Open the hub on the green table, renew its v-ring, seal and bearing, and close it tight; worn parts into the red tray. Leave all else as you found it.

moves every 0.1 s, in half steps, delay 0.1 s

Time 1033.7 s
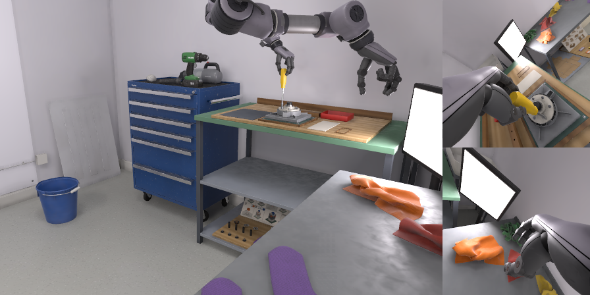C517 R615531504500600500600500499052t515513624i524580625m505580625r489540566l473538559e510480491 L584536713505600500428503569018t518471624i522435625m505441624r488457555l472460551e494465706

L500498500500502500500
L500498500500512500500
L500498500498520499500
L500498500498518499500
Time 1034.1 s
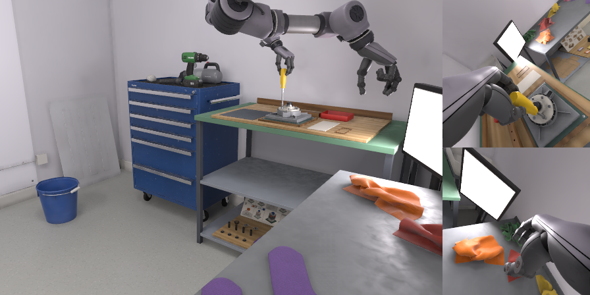C517 R615531504500600500600500499052t515513624i524580625m505580625r489540566l473538559e510480491 L584536713505600500430503571018t518471624i522435625m505441624r488457555l472460551e494465706

Lt500464484
hold
hold
L501498498500512500500
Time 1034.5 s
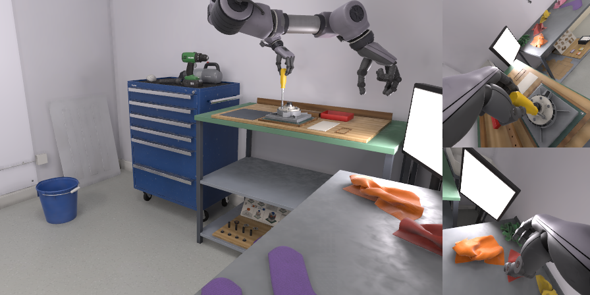C517 R615531504500600500600500499052t515513624i524580625m505580625r489540566l473538559e510480491 L584536713505600499435504576018t517471624i522435625m505441625r488457555l472460551e496465706

L501498498500522500500
L500498500500518500500
hold
hold
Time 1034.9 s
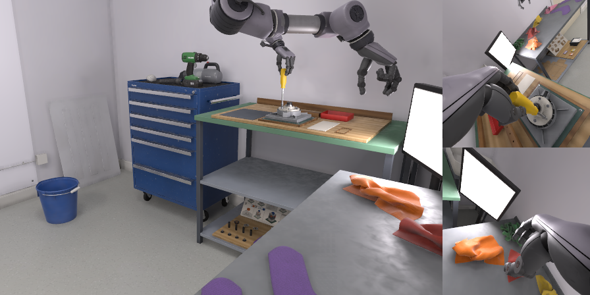C517 R615531504500600500600500499052t515513624i524580625m505580625r489540566l473538559e510480491 L584536713505600499443503582018t518471624i522435625m505441625r488457555l472460551e499466705

hold
L498498499499514502500t499465484
L498498499499524502500
L501498498500518500500
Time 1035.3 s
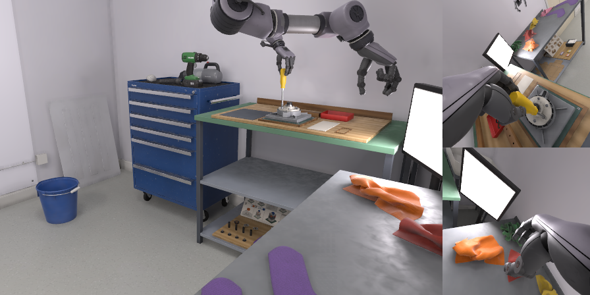C517 R615531504500600500600500499052t515513624i524580625m505580625r489540566l473538559e510480491 L584536713505600499447503585018t518471624i522435625m505441625r488457555l472460551e500467705

Lm500509496
L498498499
hold
L498498499499496502500
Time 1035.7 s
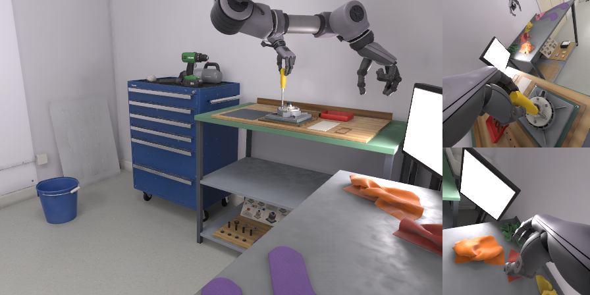C517 R615531504500600500600500499052t515513624i524580625m505580625r489540566l473538559e510480491 L584536713505600499451503587018t518471624i522435625m505441625r488457555l472460551e502467704

L498498499499464502500t498465484
L500500500500436500500
L498498499500450500500
Lt503466485m500513494
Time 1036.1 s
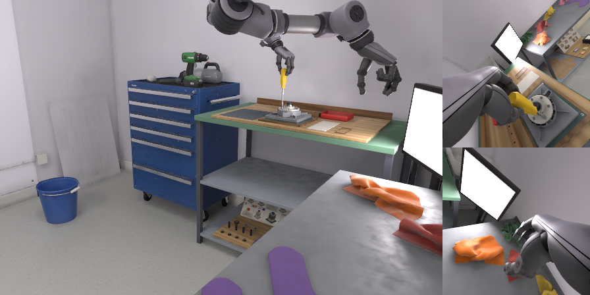C517 R615531504500600500600500499052t515513624i524580625m505580625r489540566l473538559e510480491 L584536713504600500428503569018t511470623i522435625m505439625r488457555l472460551e496465706

hold
Lt507466486
L500498500500500500500
L500498500500494500500
L500496500500492500500
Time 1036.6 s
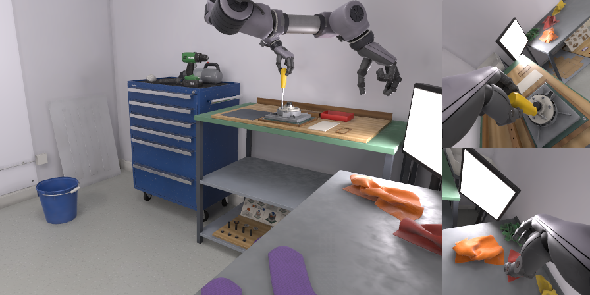C517 R615531504500600500600500499052t515513624i524580625m505580625r489540566l473538559e510480491 L584536713504600500425503566018t511471623i522436624m505439625r488457555l472460551e493465706

L500496500500502500500t508466485
L502494501500514500500
L502494501500508500500
L502494501500498500500t508465484i498524490
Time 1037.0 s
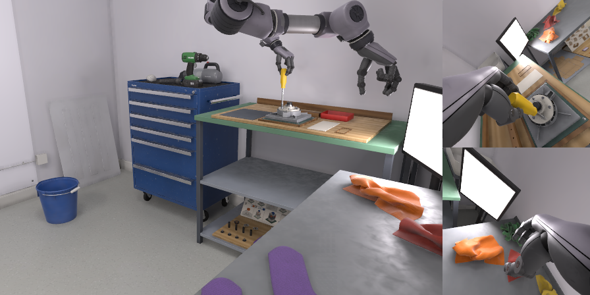C517 R615531504500600500600500499052t515513624i524580625m505580625r489540566l473538559e510480491 L584536713504600500426503567018t512471624i522436624m505439625r488457555l472460551e493465706

hold
hold
hold
hold
